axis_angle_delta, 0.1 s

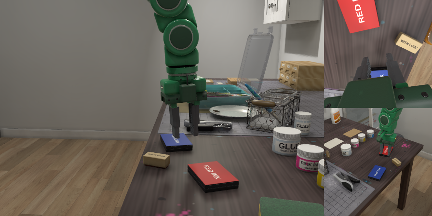R 713 52 826, 6 2 -100, -95 -30 -6, 34. Camera 718 -626 1036, -8 97 -22, 100 9 0

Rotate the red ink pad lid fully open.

position: 2.8 -3.6 0.4; rotation: -0.36 0.75 0.56 2.7
